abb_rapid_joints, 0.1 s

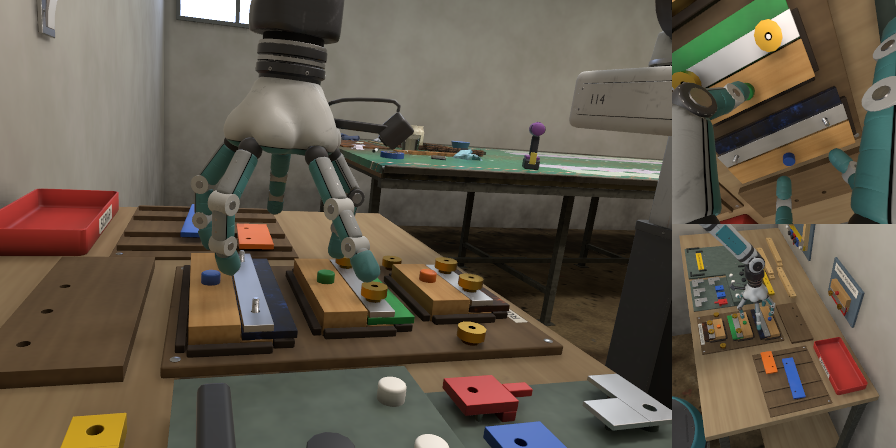R joints -10 43 99 0 36 -1, 614 98 65, 4 0 -100, 98 20 4, 107, tips 0 -65 147, 113 -37 129, 35 48 147, -35 49 147, -111 -36 130. Torso joints 782. Base. Camera 672 543 195, -24 -94 -23, -97 23 8
MoveAbsJ [-10.0,43.1,98.6,-0.4,36.0,-0.9], vmax, fine, tool0;
g_MoveTo 107.2;
Set_thumb [0.0,-64.9,146.9];
Set_index [113.1,-36.5,129.0];
Set_middle [35.0,48.3,146.7];
Set_ring [-35.4,48.8,146.8];
Set_little [-111.4,-35.9,129.8];
Set_torso [782.4];
Set_base [0.0,0.0,0.0];

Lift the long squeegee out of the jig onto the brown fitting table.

MoveAbsJ [-8.4,45.5,93.9,-0.1,38.0,3.8], vmax, fine, tool0;
g_MoveTo 95.7;
Set_thumb [0.0,-55.9,146.9];
Set_index [110.1,-35.5,132.0];
Set_middle [31.0,43.3,146.7];
Set_ring [-31.4,42.8,146.8];
Set_little [-110.4,-36.0,130.9];
Set_base [0.0,-0.2,0.0];
